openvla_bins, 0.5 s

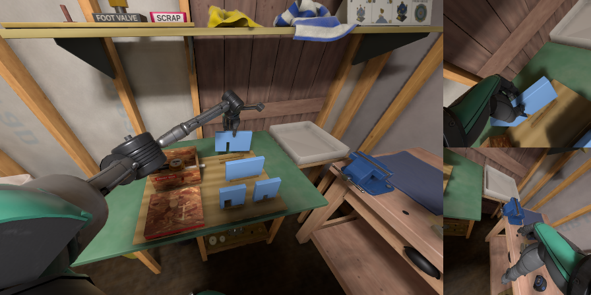R 531 154 276, 1 79 62, 36 -58 73, 96, tips 15 -12 123, 21 106 124, 4 106 125, -13 107 122, -28 104 102. L 59 -70 711, 0 79 62, -5 62 -78, 14, tips 16 -33 124, 21 -63 125, 4 -61 125, -12 -60 122, -27 -60 109. Base. Camera 571, -1 -79 -62

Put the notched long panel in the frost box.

128 128 128 128 128 128 255 128 128 128 128 128 128 128 128 128 128 128 128 128 128 128 127 100 105 129 185 172 0 127 133 130 128 126 129 128 127 129 128 128 128 128 128 128 128 128 128
